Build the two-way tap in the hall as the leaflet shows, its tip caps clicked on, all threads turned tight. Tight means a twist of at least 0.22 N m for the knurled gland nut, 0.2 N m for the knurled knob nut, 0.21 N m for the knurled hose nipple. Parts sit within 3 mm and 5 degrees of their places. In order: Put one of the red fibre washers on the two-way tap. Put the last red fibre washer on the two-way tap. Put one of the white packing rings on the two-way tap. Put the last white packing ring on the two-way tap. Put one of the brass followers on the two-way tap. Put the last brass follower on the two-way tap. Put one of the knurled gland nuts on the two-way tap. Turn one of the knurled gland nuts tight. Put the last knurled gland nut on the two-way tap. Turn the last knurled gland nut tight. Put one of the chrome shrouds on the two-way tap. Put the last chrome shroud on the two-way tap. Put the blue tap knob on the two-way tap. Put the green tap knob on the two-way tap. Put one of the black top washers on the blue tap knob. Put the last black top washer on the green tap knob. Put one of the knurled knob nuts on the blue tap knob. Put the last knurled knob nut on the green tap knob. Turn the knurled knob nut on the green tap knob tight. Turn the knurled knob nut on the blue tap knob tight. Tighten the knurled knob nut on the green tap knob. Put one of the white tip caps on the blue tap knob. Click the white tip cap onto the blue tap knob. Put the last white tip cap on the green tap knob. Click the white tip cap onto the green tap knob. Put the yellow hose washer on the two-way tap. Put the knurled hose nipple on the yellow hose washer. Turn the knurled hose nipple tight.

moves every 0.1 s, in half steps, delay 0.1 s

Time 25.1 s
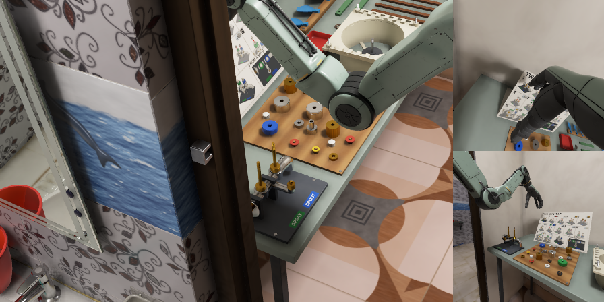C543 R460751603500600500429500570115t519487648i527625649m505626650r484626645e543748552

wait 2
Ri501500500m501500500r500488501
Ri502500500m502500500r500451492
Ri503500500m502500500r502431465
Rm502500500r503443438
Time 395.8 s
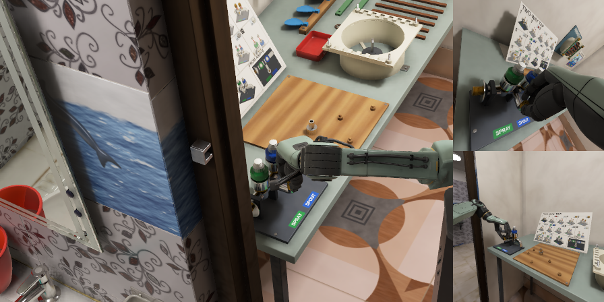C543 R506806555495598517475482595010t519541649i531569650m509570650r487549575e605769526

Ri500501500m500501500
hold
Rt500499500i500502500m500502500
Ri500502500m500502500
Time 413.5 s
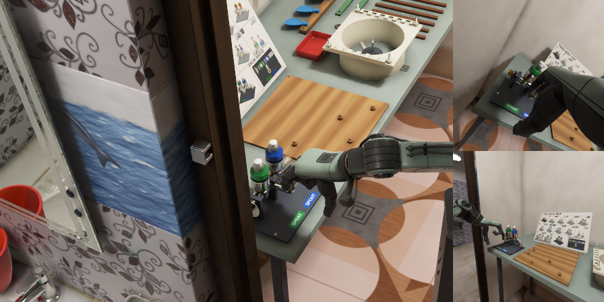C543 R513809544482597514422477558065t520499649i521613650m508553589r487548580e636767529

R529500543i498503500
R545500531
R546502508i497493501
R537504485i497488502
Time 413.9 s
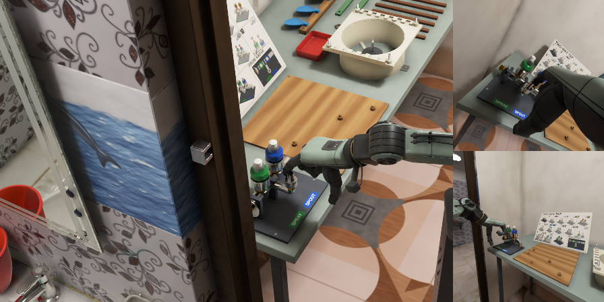C543 R520809551482597514422478558068t520499649i520619649m508553589r487548580e642765526

R515500467i499491501
R494500455
R473502460i501499500
R457502472i503502501
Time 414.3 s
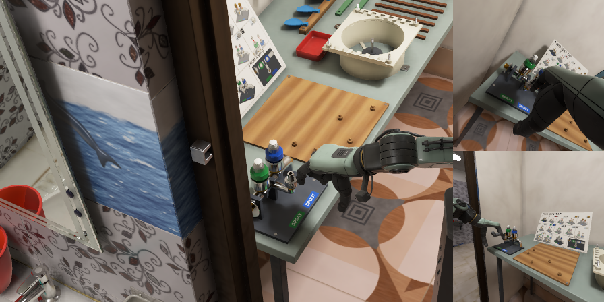C543 R520809543482597514422477558063t519499649i517608650m508553589r487548580e642766530

R458502494i503504500
R466500515i502507500
R486500535i501508499
R507498547i500505499
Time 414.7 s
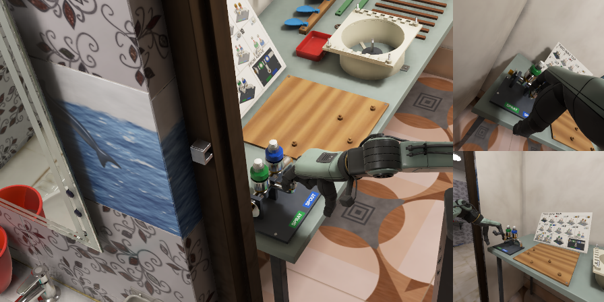C543 R513809544482597514422477558065t520499649i521612651m508553589r487548580e636767529

R529498543i498503499
R545500531i497498500
R546502508i497493501
R537504485i497489502
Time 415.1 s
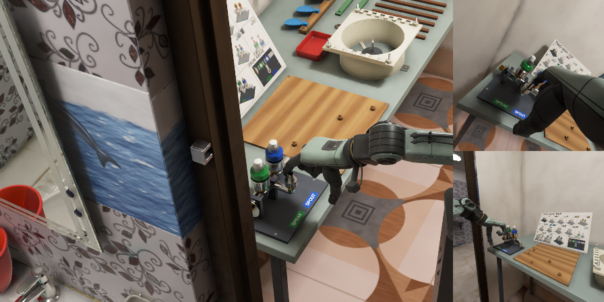C543 R520809551482597513422478558068t520499649i520618649m508553589r487548580e642766526

R515502467i499492501
R494500455
R473500460i501500500
R457500472
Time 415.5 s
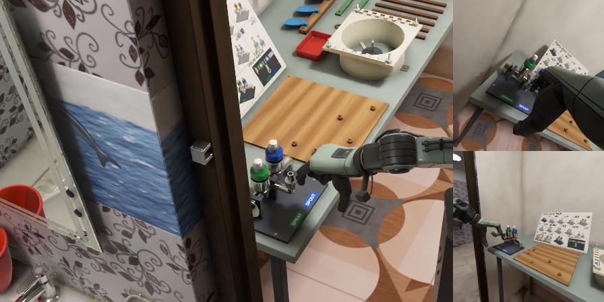C543 R520809544482597514422477558063t519499649i518608650m508553589r487548580e642766530

R458502494i502505500
R466500515i502508500
R486500535i501508499
R506500548i500506499
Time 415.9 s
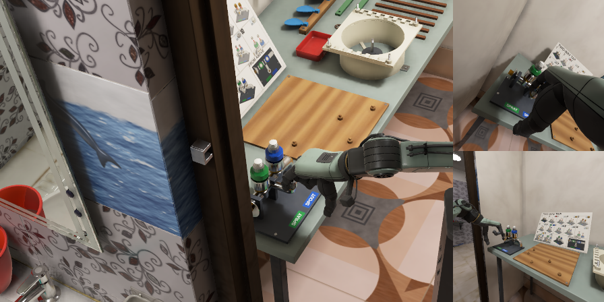C543 R513809545482597514422477558066t520499649i522614650m508553589r487548580e636767529

R528502544i498503499
R545502531i497499500
R546502508i497494501
R537502485i498490502
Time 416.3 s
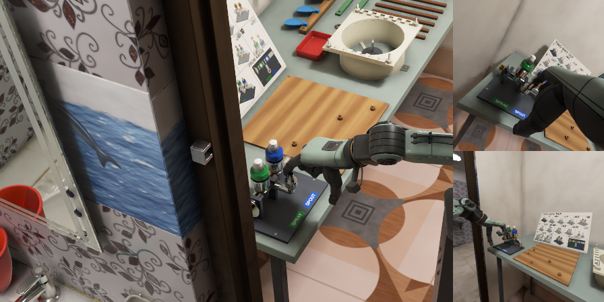C543 R519809552482597514421478558069t520499649i520620649m508553589r487548580e640766526

R515500467i499492501
R492500456i500496501
R471500461
R457502472i503502500
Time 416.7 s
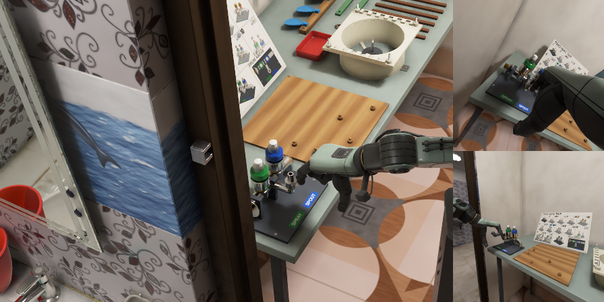C543 R520808543481597514422476558063t519499649i517609650m508553589r487548580e642766530

R458504494i503505500
R466500515i502508499
R485500536i501508499
R503500545i500504499
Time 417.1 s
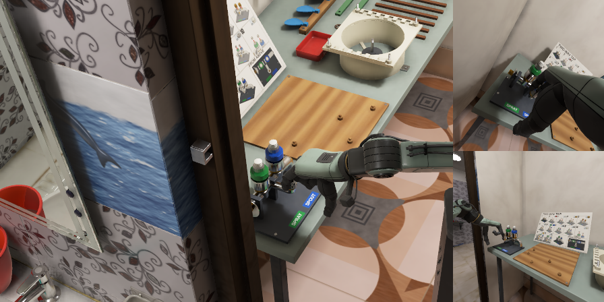C543 R513809544482597514422477558065t520499649i521613650m508553589r487548580e636767529

R509500533i498502499
R508500514
Ri497496500
Ri497494501
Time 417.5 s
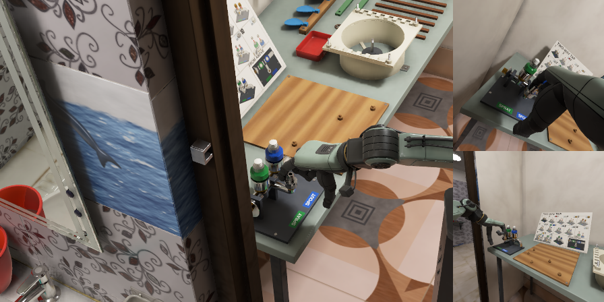C543 R514809549482597514421477557068t520499649i521619649m508553589r487548580e636767527

Ri497493501
Ri498493501
Ri498492501
Ri499491502
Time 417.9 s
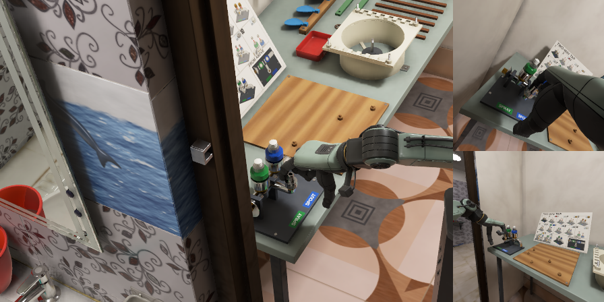C543 R513809549482597514421477558067t520499649i519618649m508553589r487548580e636767527

Ri499491502
Ri499490502
R510502503i499489501
R526502511
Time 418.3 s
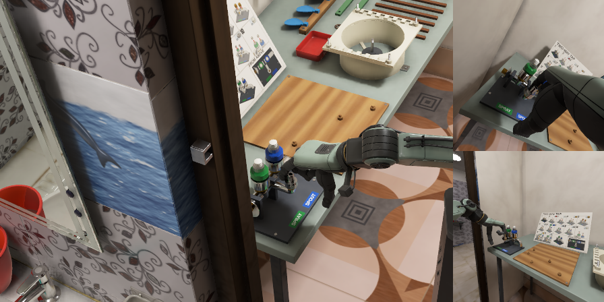C543 R513808550482597514421477557067t520499649i519617649m508553589r487548580e636767527

R542502516i500488501
R548502504i500487502
R538502484
R514500465i501499501
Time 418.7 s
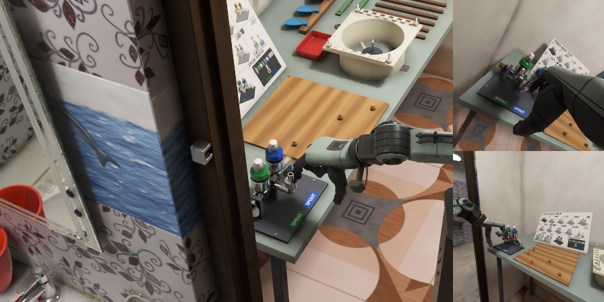C543 R522809550482597514422477558061t520499649i519605651m508553589r487548580e644765527

R491500457i501506499
R471502461i501507499
R461502474i500506499
R464500495
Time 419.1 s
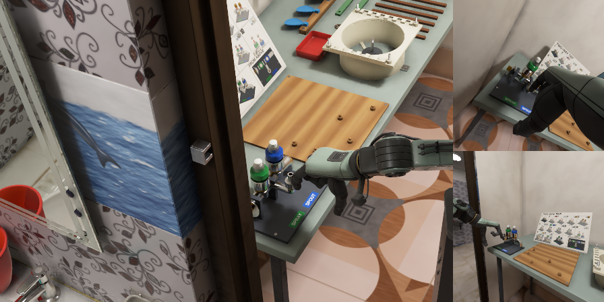C543 R518809542482597514422477558062t520499649i519607650m508553589r487548580e642766530

R469500515i500507499
R485500536i500507499
R503500545
R511500534i498504499
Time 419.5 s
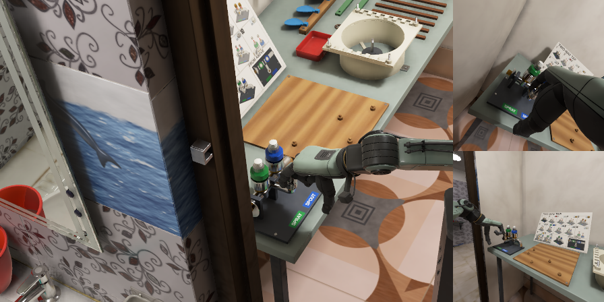C543 R513809547482597514421477557067t520499649i522617649m508553589r487548580e636767528

Ri497499500
Ri497497501
Ri498495501
Rt500502500i500495501
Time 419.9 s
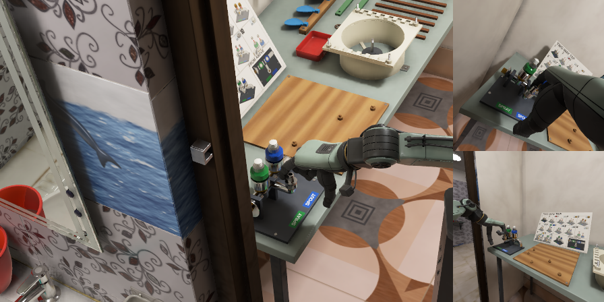C543 R514808549482597514422477558068t520499649i519620649m508553589r487548580e636767527

R496496505499500498500t500506500i500496501
R490488510498500497500t500509500i501497501
R490484510498500497500t500511500
R494482505498500497500t500511500
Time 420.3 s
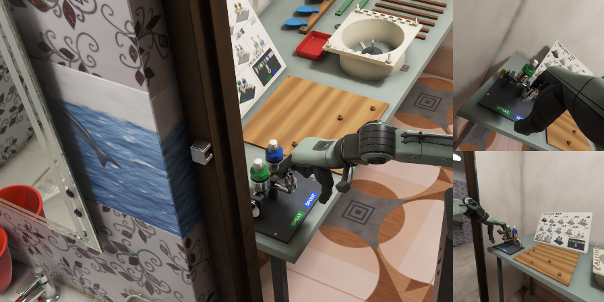C543 R512807551483598513421479558059t520506649i519616650m508553589r487548580e634768527

R497484502t500511500
R497484502499500498500t500510500
R495488504498500497500t500509500
R495494504498500497500t500508500
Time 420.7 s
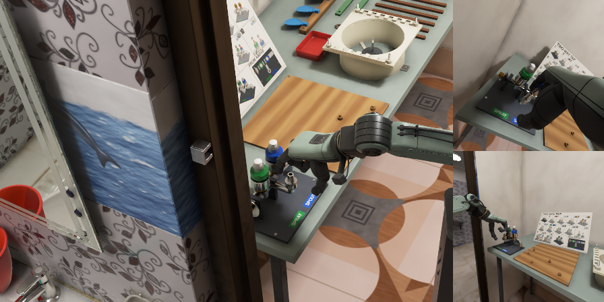C543 R511803551485598511421481558046t520519649i520616650m508553589r487548580e632768526

R494498505498500497500t500507500
R494498505t500507500
R495498504498500497500t500507500
R496498505498498497500t500507500
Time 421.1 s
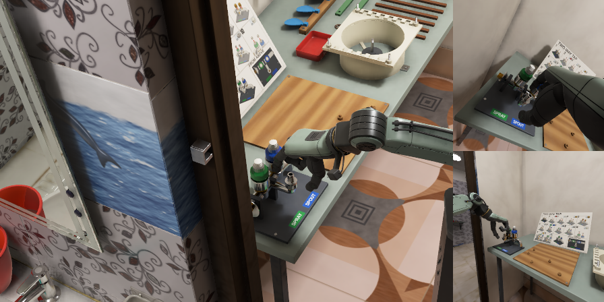C543 R510803552488599509420485558036t520530649i520616650m508553589r487548580e628769526

R498498507498482497500t500499499i500494501
R499498508499464498500t501514495i501476501m500500497r500501497
R500498510499456498500t500499500i500498500m500499500r500501500
R500498510499454498500t499498502i499503499m500500501r500500501
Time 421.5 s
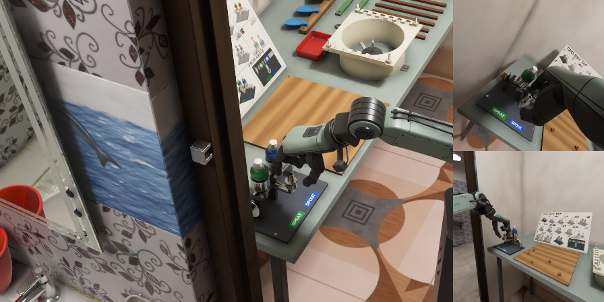C543 R510802554488599506411487543020t520538646i520601651m508553588r486549578e628769525

R497498510499454498500i499504499
R496498508499452498500t500499500i500494499
R496498508500450497500t500503500i500491500
R493498508500446497500i500490500
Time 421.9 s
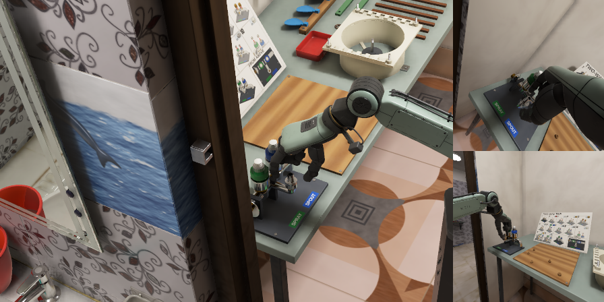C543 R509802555489599501401489503025t519533649i519602650m508553590r487548580e621769524

R493498508500442497500i500489500
R492498506499438496500t500501500i500489500
R492498503499438496500i500489500
R491498502502438496500i501490500
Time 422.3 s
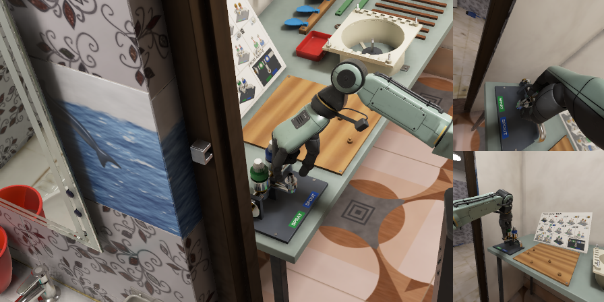C543 R508801556491600497408490463017t519535649i519590650m508553590r487548580e611770529

R492500499502436496500i501489500
R493498498501436494500i500494500
R493498498502438496500t500503499i500496499
R495500496502444496500t502520494i503481494m500500497r500500497
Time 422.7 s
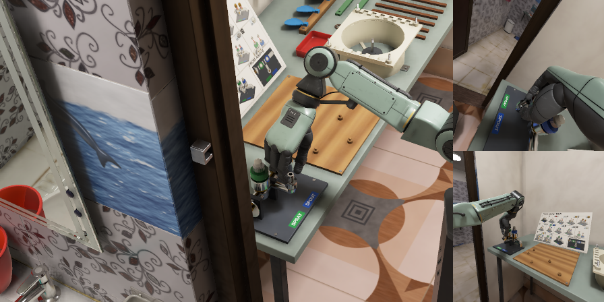C543 R506801556495600495436493424011t519536649i520579650m508553590r487548580e596767539

R498500497500466497500t500499500i500498500m499500500r500500499
Ri499503502m500500501r500500501
Rt499492502i499505502
Rt500496501r500500501
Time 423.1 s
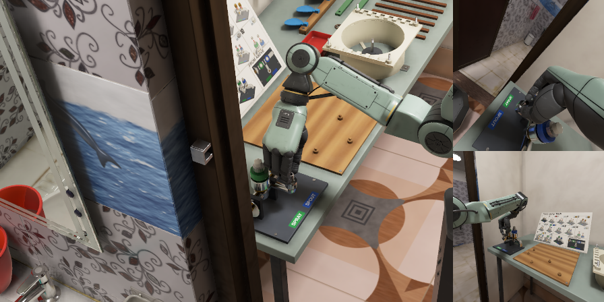C543 R506801556497600495453494412008t519537648i521576650m508553589r487548579e588765544

Rt500502500i500497500
R497500500t500507500i501493500
R499500498502502499500i501493500
Rt500505500i501493500
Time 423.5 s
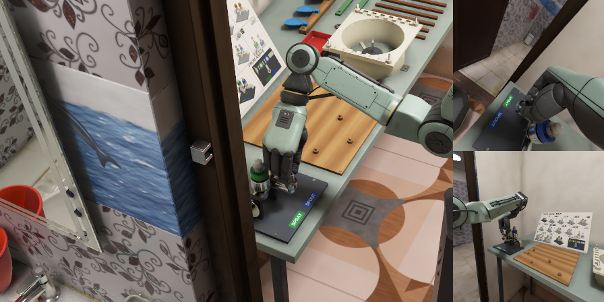C543 R505801556497600495452494412004t519539649i521573651m508553590r487548580e588765544

R503500500500508500500t500501499i500496499
R501500502500524500500t502509497i502489496m500500498r500500498
R501500502500540500500t502516494i503482493m500499496r500500496
R503500500500556500500t503520493i504478491
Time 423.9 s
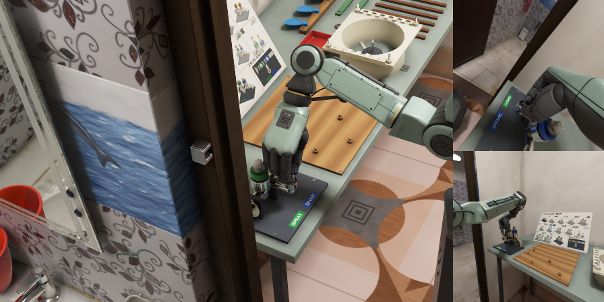C543 R506801556497600496438495422001t519542648i521571651m508553588r487549578e593766541

R503500500501568502500m500500496r500500496
R502500499501574502500m500500496r500500497
R503498500501574502500i503480492m500500496r500500497
R501498502501570502500t507519494m500500496r500501497
